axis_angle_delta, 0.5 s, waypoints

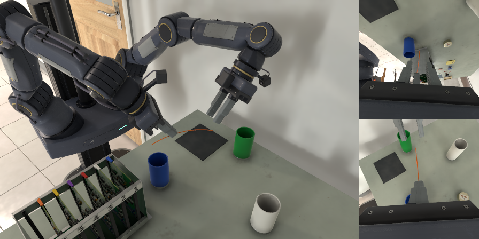R 574 26 1021, 25 54 -80, 93 -37 4, 0. L 613 143 1039, -9 -59 -80, 94 -32 13, 30. Camera 995 -276 1479, -61 48 -63, 62 78 -1

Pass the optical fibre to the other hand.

right position: 0.0 0.0 0.0
left position: -0.5 -2.8 -4.0; rotation: 0.52 0.12 0.84 1.2
